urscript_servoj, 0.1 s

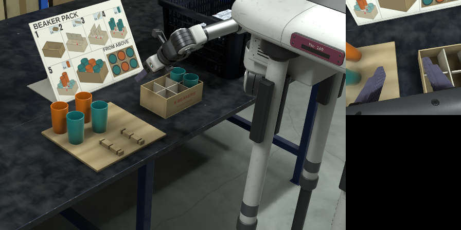R joints 65 99 -89 142 -123 73 80, 680 48 939, 64 6 -77, 10 -99 0, 66. Torso joints 611. Camera -577 1232 1842, 59 -62 -52, -70 -71 6
servoj([1.1329, 1.7356, -1.5586, 2.4808, -2.1479, 1.2677, 1.3887])
rq_move(103)
set_torso([0.611])

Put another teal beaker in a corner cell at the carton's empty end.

servoj([1.0186, 1.7444, -1.5585, 2.4808, -2.1495, 1.2519, 1.3918])
